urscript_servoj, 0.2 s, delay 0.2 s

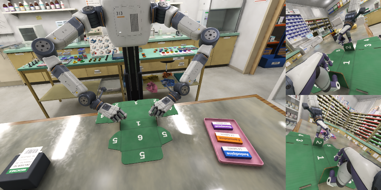R joints 62 42 -118 86 42 16 35, 469 -95 56, -1 42 -91, 57 74 34, 19, tips 16 23 105, 17 71 106, 7 44 71, -10 40 63, -21 39 57. L joints 60 42 -115 85 37 14 39, 471 89 56, 0 -43 -90, -57 74 -35, 18, tips 17 -24 105, 17 -71 106, 6 -43 71, -10 -40 63, -22 -40 56. Torso joints 861. Base. Camera 1041 -15 569, -84 7 -53, 12 99 -5
servoj([1.0818, 0.7376, -2.0614, 1.4954, 0.7406, 0.2750, 0.6099]) # right
rq_move(204) # right
set_thumb([0.016, 0.023, 0.105]) # right
set_index([0.017, 0.071, 0.106]) # right
set_middle([0.007, 0.044, 0.071]) # right
set_ring([-0.010, 0.040, 0.063]) # right
set_little([-0.021, 0.039, 0.057]) # right
servoj([1.0434, 0.7374, -1.9994, 1.4920, 0.6533, 0.2489, 0.6734]) # left
rq_move(207) # left
set_thumb([0.017, -0.024, 0.105]) # left
set_index([0.017, -0.071, 0.106]) # left
set_middle([0.006, -0.043, 0.071]) # left
set_ring([-0.010, -0.040, 0.063]) # left
set_little([-0.022, -0.040, 0.056]) # left
set_torso([0.861])
set_base([0.000, 0.000, 0.0000])

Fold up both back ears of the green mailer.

servoj([0.9445, 0.6316, -1.8617, 1.4896, 0.7363, -0.0585, 0.4842]) # right
rq_move(219) # right
set_thumb([0.017, 0.027, 0.105]) # right
set_index([0.017, 0.066, 0.106]) # right
set_middle([0.007, 0.044, 0.069]) # right
set_ring([-0.010, 0.041, 0.062]) # right
set_little([-0.021, 0.040, 0.055]) # right
servoj([0.9403, 0.6147, -1.8597, 1.4748, 0.6478, -0.0522, 0.5878]) # left
rq_move(222) # left
set_thumb([0.017, -0.028, 0.105]) # left
set_index([0.017, -0.067, 0.106]) # left
set_middle([0.006, -0.043, 0.069]) # left
set_ring([-0.010, -0.041, 0.061]) # left
set_little([-0.021, -0.040, 0.055]) # left
set_base([0.000, 0.000, 0.0001])
